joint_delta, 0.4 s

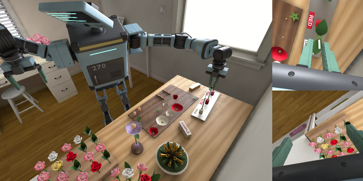R joints 25 122 16 119 129 -93 33, 320 -382 432, 0 0 -100, 0 100 0, 110. L joints 97 68 -75 63 84 -92 -66, 497 606 197, 0 0 -100, 88 48 0, 19. Torso joints 465. Base. Camera 1011 -84 780, -74 23 -63, 37 93 -9

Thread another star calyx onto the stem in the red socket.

R499501500500500501500500 L534546493695524460673526 B500500500
